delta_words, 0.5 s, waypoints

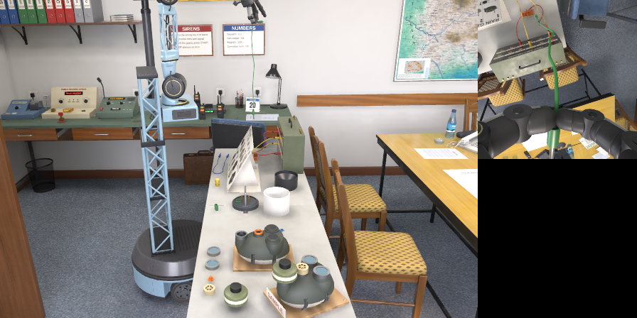R 100 148 2660, 28 95 11, 29 -19 94, 0, tips 0 -14 159, 30 117 163, 0 8 161, -30 117 164. Camera 1024, -1 36 93, 100 2 0

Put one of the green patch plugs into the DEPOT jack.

R left 93 down 166 away 74 tipnear 6 ccw 30 tipleft 3 open 1t500504498m500494497r500499501
